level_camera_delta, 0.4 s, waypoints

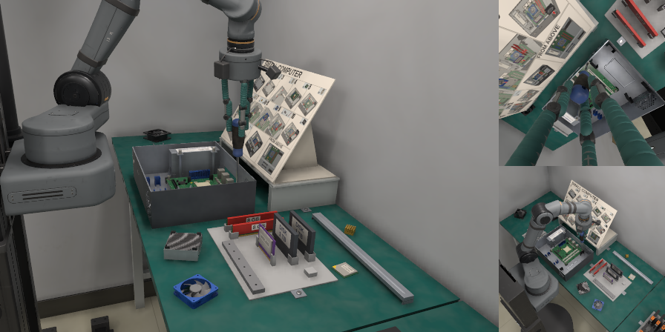R -13 281 1030, 2 99 16, 29 14 -95, 34. Base. Camera 491, 2 35 94, 100 -5 0

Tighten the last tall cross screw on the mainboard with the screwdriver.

R500493500498476499466 B500500500
